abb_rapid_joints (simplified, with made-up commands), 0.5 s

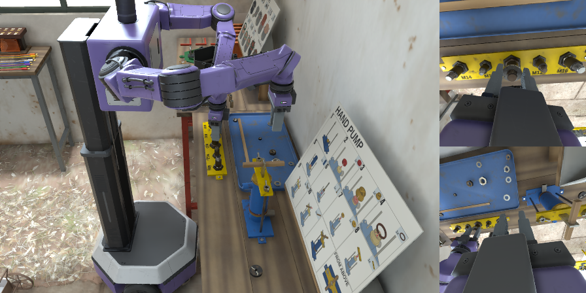R joints 119 49 63 97 -42 -100 68, 525 -243 272, 0 0 -100, 9 -100 0, 24. L joints 91 13 65 110 -77 -78 111, 344 -20 66, 1 -1 -100, -18 -98 1, 38. Torso joints 806. Base. Camera 338 -1198 931, 1 79 -62, 100 0 2
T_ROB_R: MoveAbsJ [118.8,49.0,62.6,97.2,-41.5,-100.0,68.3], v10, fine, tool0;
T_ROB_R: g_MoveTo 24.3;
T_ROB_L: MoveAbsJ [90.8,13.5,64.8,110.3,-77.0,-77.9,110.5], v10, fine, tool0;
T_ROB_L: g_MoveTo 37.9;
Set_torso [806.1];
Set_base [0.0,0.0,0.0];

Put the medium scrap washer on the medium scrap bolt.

T_ROB_L: MoveAbsJ [91.4,13.8,65.0,110.9,-76.4,-78.1,110.6], v10, fine, tool0;
T_ROB_L: g_MoveTo 47.9;
Set_base [0.1,0.0,0.0];
